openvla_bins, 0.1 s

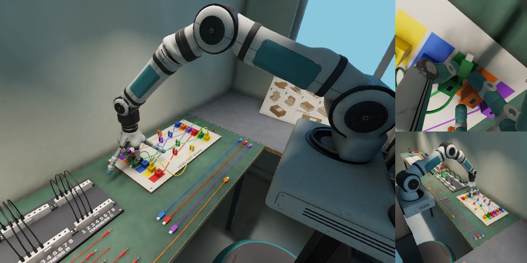R -265 116 842, -7 84 53, -60 -46 65, 44, tips 0 -17 148, 111 -36 130, 13 9 148, -33 46 147, -118 -38 124. Base. Camera 1367, 7 -84 -54

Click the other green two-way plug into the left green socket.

128 129 129 128 128 128 44 128 128 128 128 128 128 128 128 128 128 128 128 128 128 128 128 128 128
